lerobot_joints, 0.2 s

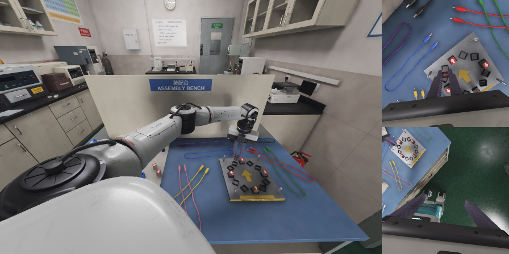R joints 150 31 -101 84 -39 115 -121, 335 -163 524, 0 0 -100, 0 -100 0, 128. L joints 82 32 -88 48 -94 85 41, 612 326 79, -1 0 -100, 42 -91 0, 19. Torso joints 400. Base. Head 54 32. Camera 123 72 571, 50 68 -53, 81 -59 0
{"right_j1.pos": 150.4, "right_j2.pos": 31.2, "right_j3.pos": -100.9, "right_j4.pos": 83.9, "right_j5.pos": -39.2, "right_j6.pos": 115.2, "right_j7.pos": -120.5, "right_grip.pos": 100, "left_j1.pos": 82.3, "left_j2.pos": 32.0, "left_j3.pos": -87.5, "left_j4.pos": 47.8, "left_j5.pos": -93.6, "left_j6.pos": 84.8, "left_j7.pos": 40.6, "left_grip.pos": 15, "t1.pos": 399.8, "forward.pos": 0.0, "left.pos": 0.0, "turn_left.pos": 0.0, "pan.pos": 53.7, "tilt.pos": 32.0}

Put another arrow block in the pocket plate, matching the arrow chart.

{"right_j1.pos": 150.4, "right_j2.pos": 31.3, "right_j3.pos": -100.9, "right_j4.pos": 84.0, "right_j5.pos": -39.2, "right_j6.pos": 115.2, "right_j7.pos": -120.5, "right_grip.pos": 100, "left_j1.pos": 81.5, "left_j2.pos": 32.1, "left_j3.pos": -87.6, "left_j4.pos": 48.0, "left_j5.pos": -93.8, "left_j6.pos": 83.6, "left_j7.pos": 40.7, "left_grip.pos": 0, "t1.pos": 399.8, "forward.pos": 0.1, "left.pos": 0.0, "turn_left.pos": 0.0, "pan.pos": 53.7, "tilt.pos": 32.0}
